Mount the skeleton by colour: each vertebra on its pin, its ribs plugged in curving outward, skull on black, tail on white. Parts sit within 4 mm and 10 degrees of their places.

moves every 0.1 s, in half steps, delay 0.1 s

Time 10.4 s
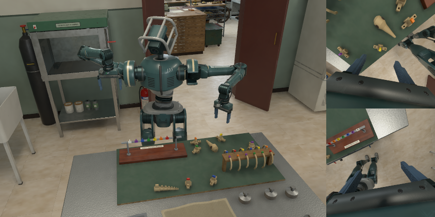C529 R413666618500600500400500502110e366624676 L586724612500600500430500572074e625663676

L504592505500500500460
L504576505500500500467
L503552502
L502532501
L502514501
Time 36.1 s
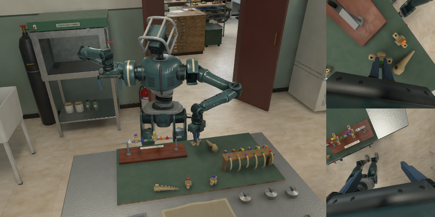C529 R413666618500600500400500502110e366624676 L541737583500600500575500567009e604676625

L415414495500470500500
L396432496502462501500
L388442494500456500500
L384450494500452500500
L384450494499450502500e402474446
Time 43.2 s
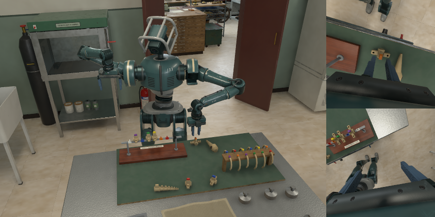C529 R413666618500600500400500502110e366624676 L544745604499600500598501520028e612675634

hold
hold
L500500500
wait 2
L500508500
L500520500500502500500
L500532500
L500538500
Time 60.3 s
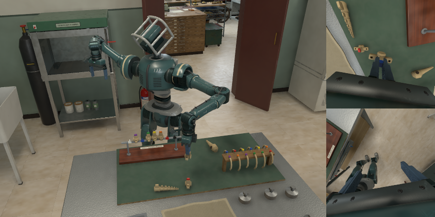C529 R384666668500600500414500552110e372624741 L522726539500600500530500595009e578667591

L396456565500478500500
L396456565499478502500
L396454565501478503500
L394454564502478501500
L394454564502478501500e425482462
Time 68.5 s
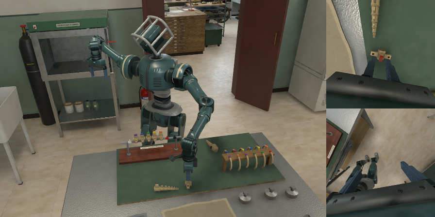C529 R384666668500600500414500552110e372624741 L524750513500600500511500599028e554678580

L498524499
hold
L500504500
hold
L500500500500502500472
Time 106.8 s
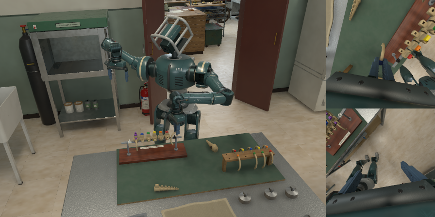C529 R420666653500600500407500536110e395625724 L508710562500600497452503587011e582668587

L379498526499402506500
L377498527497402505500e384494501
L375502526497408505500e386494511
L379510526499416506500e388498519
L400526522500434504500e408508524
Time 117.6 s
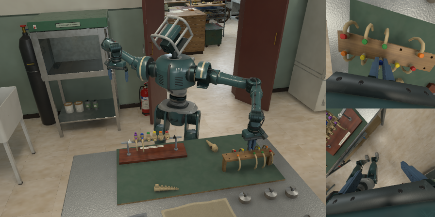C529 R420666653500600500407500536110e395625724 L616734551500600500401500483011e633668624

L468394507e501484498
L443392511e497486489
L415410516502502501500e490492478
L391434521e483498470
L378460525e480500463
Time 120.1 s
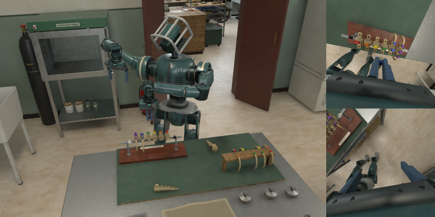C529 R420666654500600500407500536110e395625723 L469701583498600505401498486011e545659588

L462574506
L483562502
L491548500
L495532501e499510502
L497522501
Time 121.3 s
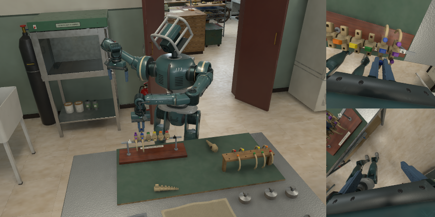C529 R420666653500600500407500536110e394625723 L458720585497600505401498486011e535669591

L500502500
L500506500500502500500
L500510500
L500512500
L499512502
L499512502
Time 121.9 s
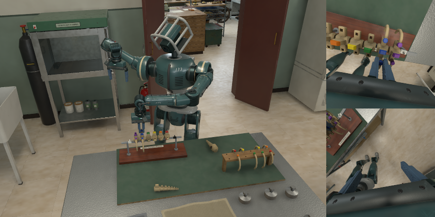C529 R420666653500600500407500536110e394625723 L458723585497600505401498487011e535670591

L501510503
L502510501
L502514501
L500500500500500500500
hold
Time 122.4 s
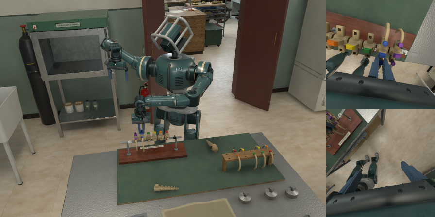C529 R420666654500600500407500536110e394625723 L458724586497600504401497487011e535671591

L501500498501500498500
hold
hold
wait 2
L500502500
L500504500
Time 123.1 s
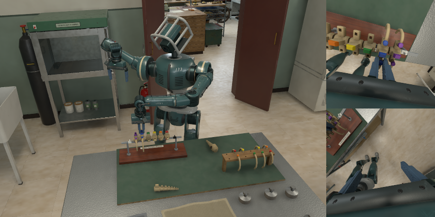C529 R420666654500600500407500536110e394625723 L458724585497600505401498487011e535671592

L500506500
hold
hold
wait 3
L499506502
L502506501
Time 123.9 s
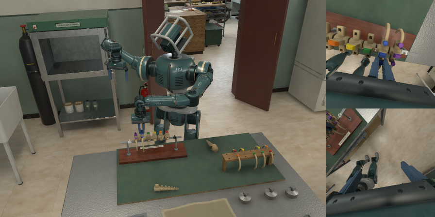C529 R420666654500600500407500536110e394625723 L458724585497600504401498487011e535671592

L503506499
hold
hold
L502506497
L500506496
hold
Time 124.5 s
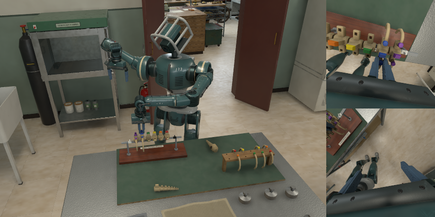C529 R420666654500600500407500536110e394625723 L458724585497600505401498487011e535671591

L499506497
L498506496
L497506498
L498506499
L497506501
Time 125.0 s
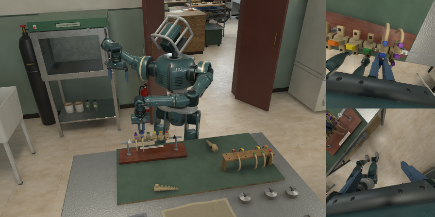C529 R420666654500600500407500536110e394625723 L458724585498600505401498487011e534671592

L499506502
L501506503
L500504504
L502504504
L504506505
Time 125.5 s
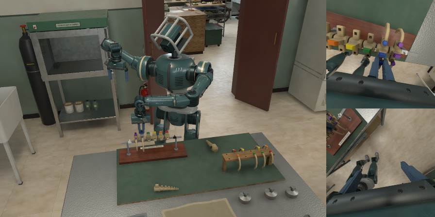C529 R420666653500600500407500536110e394625723 L458724586497600504401498487011e535671592

L504506500
L505506499
L501502498
hold
L497502501
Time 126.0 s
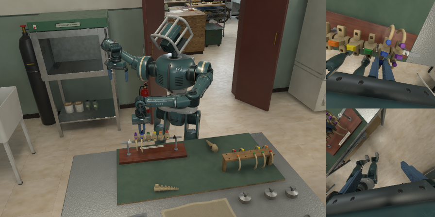C529 R420666653500600500407500536110e394625723 L459725586497600505401498487011e535671591

L499506502
L500506500
L500506500
L500506500
L500506500
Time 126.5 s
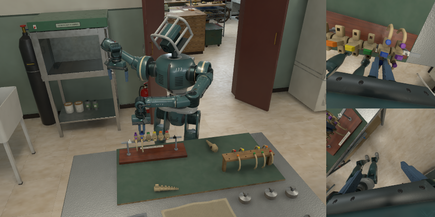C529 R420666653500600500407500536110e394625723 L459726586497600505401498487011e535672591

L500506500
L500506500
L500506500
L500508500
L500510500
hold
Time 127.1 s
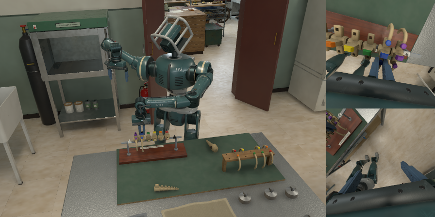C529 R420666654500600500407500536110e394625723 L459727586497600504401498487011e535673592

L501508498499500497500
hold
L501506498
hold
L500500500500500500500
hold
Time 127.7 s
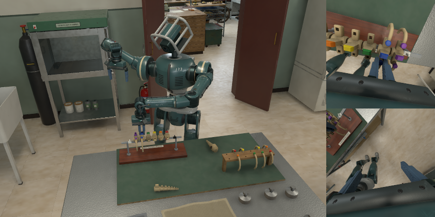C529 R420666654500600500407500536110e394625723 L459727586498600503401499487011e535672592

hold
hold
hold
L500502500500500500517
hold
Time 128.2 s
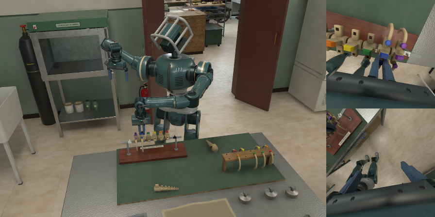C529 R420666653500600500407500536110e394625723 L459727586498600503401499487011e535672592

hold
hold
hold
hold
L500486500
L501468498
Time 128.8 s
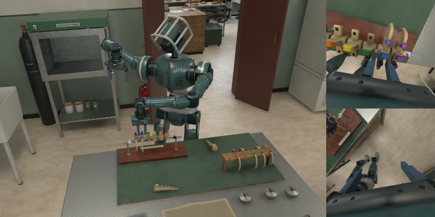C529 R420666653500600500407500536110e394625723 L459727586498600503401499487028e535673592

L509440496
L523422492
L558426483
L595448474e590474471
L620478467
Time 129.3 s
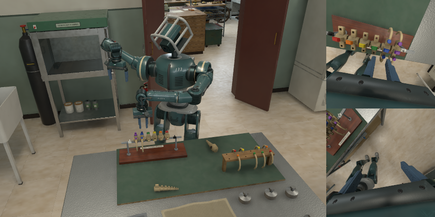C529 R420666654500600500407500536110e394625723 L464712584498600503401499487028e540666589

L625504466501498498500
L627518466
L627520466
L627518466498500499500e622506512
L627518466e613504520
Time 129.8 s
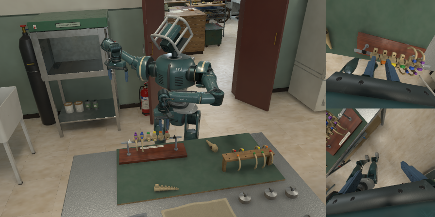C529 R420666653500600500407500536110e394625723 L496712575498600503401499487028e571667585

L627518466499498497500e612502529
L625518466
L625520466
L625516466
L627518466
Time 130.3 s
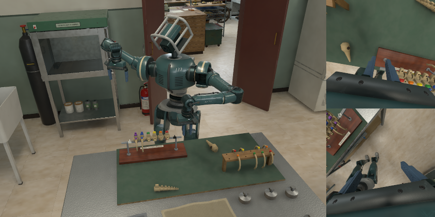C529 R420666653500600500407500536110e394625723 L529717566499600502401499486028e600668593

L626518464498498499500
L626518464
L625518466
L627518466e549490547
L625518466498498499500
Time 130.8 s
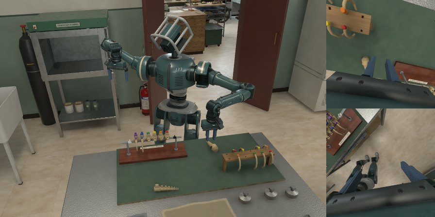C529 R420666653500600500407500536110e394625723 L562721557499600502401499485028e619669607

L625516466
L625518466
L625518466499500497500
L618516466
L601514472
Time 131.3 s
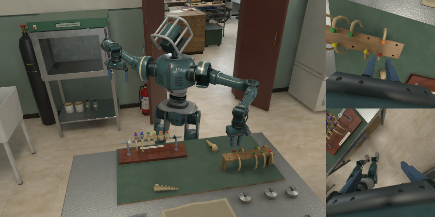C529 R420666654500600500407500536110e394625723 L595726547499600501401499484028e627668615

L582510478498498499500
L560508484
L544506488
L528504491
L519502495
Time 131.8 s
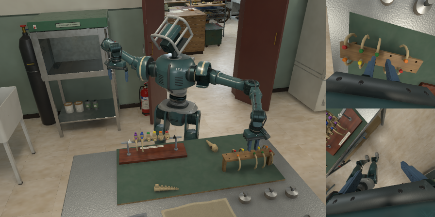C529 R420666653500600500407500536110e395625723 L615729542500600500401500483028e627668616

L509502496
hold
L500500500
hold
hold
L500500500
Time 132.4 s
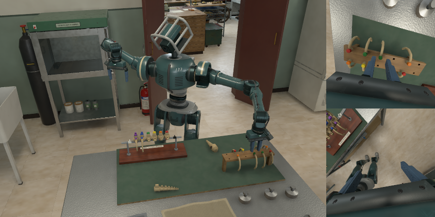C529 R420666653500600500407500536110e395625723 L618729541500600500401500483028e627669616

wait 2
L500508500
L500516500
L500528500
L500534500
L500530500
L500522500
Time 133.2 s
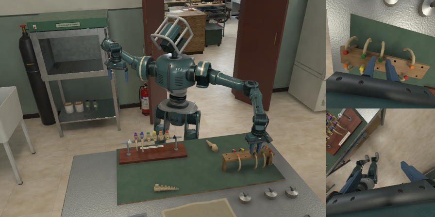C529 R420666653500600500407500536110e395625723 L618734541500600500401500483028e627670615

L500512500
hold
hold
L500500500500502500472
hold
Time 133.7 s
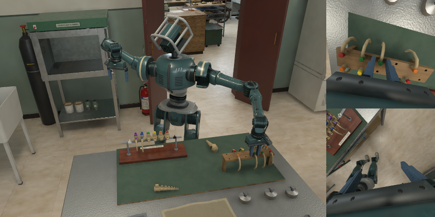C529 R420666653500600500407500536110e395625723 L618737541500600500401500483028e626671615

L500500500500500500500
hold
hold
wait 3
L500486500
L500470500
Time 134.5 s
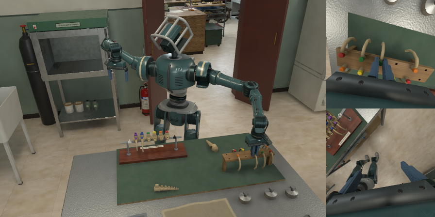C529 R420666653500600500407500536110e395625723 L618737541500600500401500484011e626671615

L500440500e505480503
L497416501
L479396504
L456394509
L422420516
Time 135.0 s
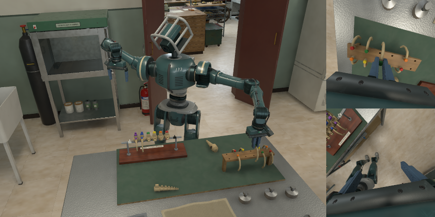C529 R420666653500600500407500536110e394625723 L616720541500600500401500484011e627666616

L394456520
L375486526500500500500
L372500526
L371506528500502500500e479498472
L371506528e470498467
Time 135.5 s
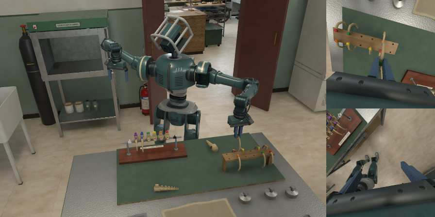C529 R420666653500600500407500536110e394625723 L590709547501600499401501483011e625665613

L371506525499502502500e463500460
L371508525499500502500
L372506526
L372506526498500499500
L372506526
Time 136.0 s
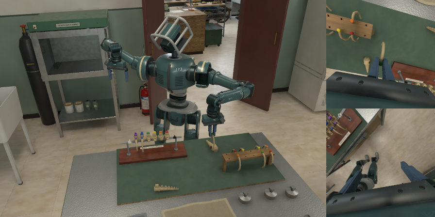C529 R420666653500600500407500536110e394625723 L556711554501600499401501484011e614666602

L372506526497502501500e424498452
L372506526
L372504526
L372504526
L372506526497502501500
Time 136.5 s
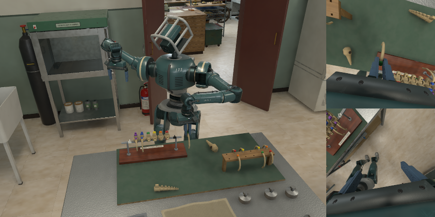C529 R420666654500600500407500536110e395625723 L523712562501600497401501485011e592666590

L372506526
L374506527e388498487
L375508526e387494496
L381512522
L401520520498500499500
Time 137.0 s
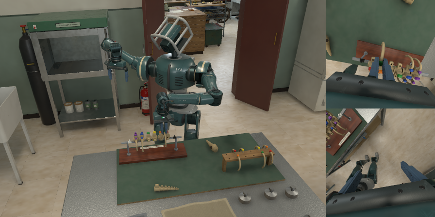C529 R420666653500600500407500536110e394625723 L490714569501600496401501486011e563667585

L424522517
L447522512
L464522507
L479518504
L488514500
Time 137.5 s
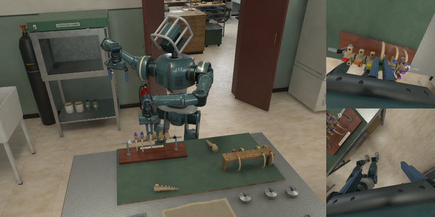C529 R420666654500600500407500536110e394625723 L471719573502600496401501486011e544669588

L496508500
hold
L499502502
L500502500
hold
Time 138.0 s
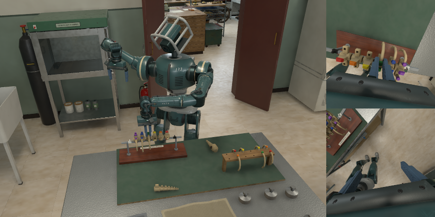C529 R420666653500600500407500536110e394625723 L470721573502600496401501486011e543670589

hold
hold
L500502500499502502500
L500506500
L502508501
L502510501502502501500
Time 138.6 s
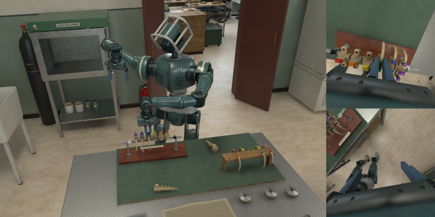C529 R420666653500600500407500536110e394625723 L470722573501600495401500487011e543670588

L500510500
L500510500
L498510499
L498510499
L500510500
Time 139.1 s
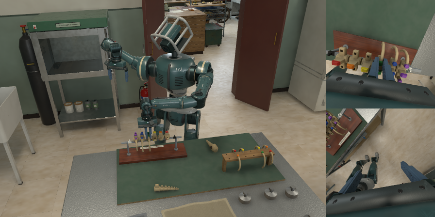C529 R420666653500600500407500536110e394625723 L470725573501600496401500488011e544672588

L500512500
L500512500
L500510500
L500508500
hold
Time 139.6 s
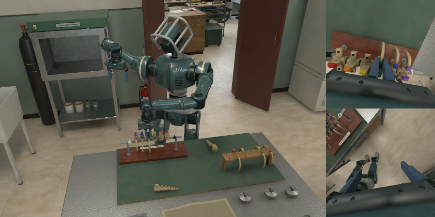C529 R420666653500600500407500536110e394625723 L469727573500600496401500488011e544673589

hold
L500500500
hold
hold
hold
L500500500500500500517
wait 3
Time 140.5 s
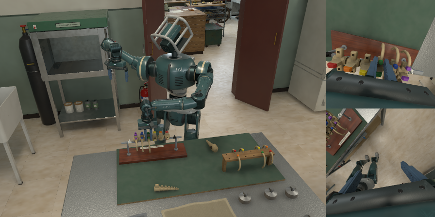C529 R420666653500600500407500536110e394625723 L469727573501600496401500488022e543673589

hold
hold
L500488500
L502474501
L510448499
L526432494
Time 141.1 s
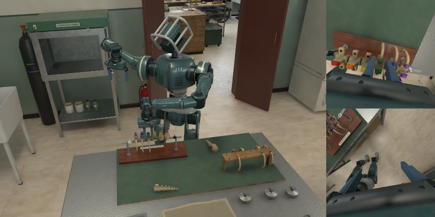C529 R420666653500600500407500536110e394625723 L470724573500600496401500488028e544672589

L562442487
L600470481
L623494478500498500500e620496488
L627508478
L627514478
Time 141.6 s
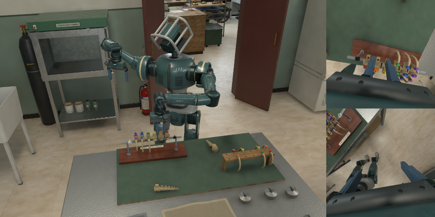C529 R420666653500600500407500536110e394625723 L492714569500600495401499487028e562668585

L626514477503500499500
L626514477
L627514478503498499500
L627514478e604498540
L626514477e598492546
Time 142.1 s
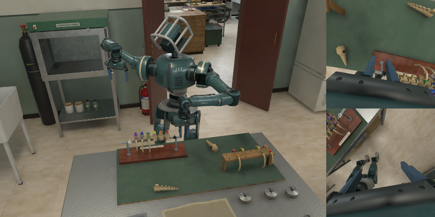C529 R420666653500600500407500536110e394625723 L525718563500600497401499486028e592670590

L626512477
L626512477503498499500
L627514478
L628514476
L626514477
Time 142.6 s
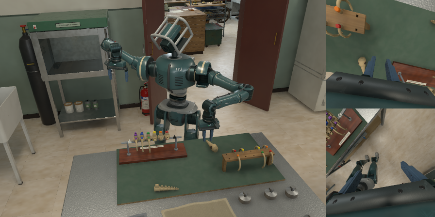C529 R420666653500600500407500536110e394625723 L558721557500600498401500485028e615669603

L626514477
L626514477503498499500
L626512477
L626512477
L626512477
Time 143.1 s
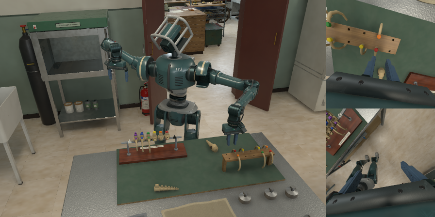C529 R420666653500600500407500536110e394625723 L591725550500600499401500484028e627668616

L626514477
L619514478
L600512481501500498500
L580508485
L559506490e498494492
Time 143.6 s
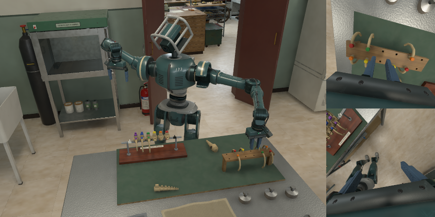C529 R420666653500600500407500536110e394625723 L620728545500600500401500484028e630668620

L544504491
L529500493
L518502496
L508502498
L504500498500498500500
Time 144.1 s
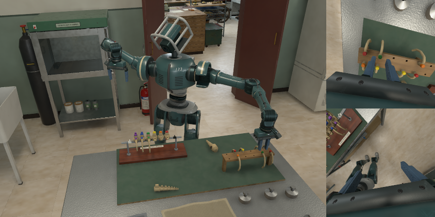C529 R420666653500600500407500536110e394625723 L630729543500600500401500484028e629667619

hold
hold
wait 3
L500508500
L500518500
L500528500
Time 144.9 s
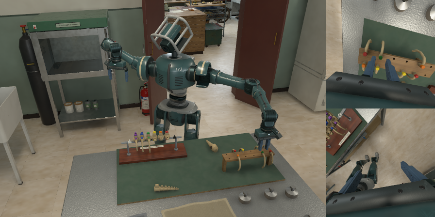C529 R420666654500600500407500536110e394625723 L630729543500600500401500483028e629668618

L500534500
L500530500
L500522500
L500512500
hold
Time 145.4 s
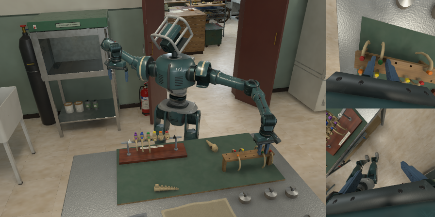C529 R420666653500600500407500536110e394625723 L630737543500600500401500484028e628669617

hold
L500498500500500500472
hold
L500500500
hold
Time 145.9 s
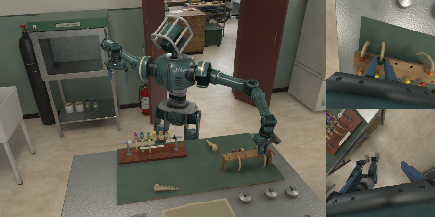C529 R420666653500600500407500536110e394625723 L630737543500600500401500484016e628669617

hold
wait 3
L500488500
L500470500
L500438500
L496414500
